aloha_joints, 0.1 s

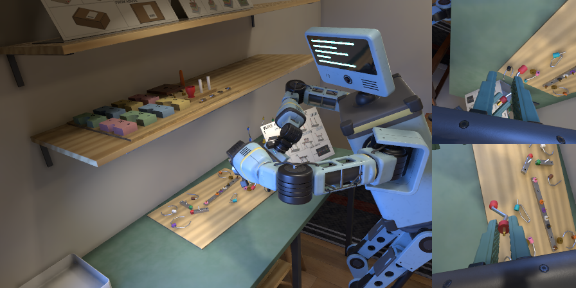R joints 126 17 -108 117 -126 70 40, 497 9 210, 61 18 -77, 76 -39 51, 15. L joints 120 43 -99 95 122 -67 125, 504 126 227, -12 -52 -84, 98 -18 -3, 22. Torso joints 439. Base. Camera 244 1266 916, 31 -86 -40, -95 -28 -12
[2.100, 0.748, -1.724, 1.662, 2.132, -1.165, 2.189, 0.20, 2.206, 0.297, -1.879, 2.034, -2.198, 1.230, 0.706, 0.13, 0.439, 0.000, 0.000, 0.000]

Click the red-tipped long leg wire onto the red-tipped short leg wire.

[2.101, 0.748, -1.723, 1.661, 2.133, -1.167, 2.189, 0.20, 2.190, 0.417, -1.895, 2.039, -2.173, 1.223, 0.734, 0.00, 0.439, 0.000, 0.000, -0.001]
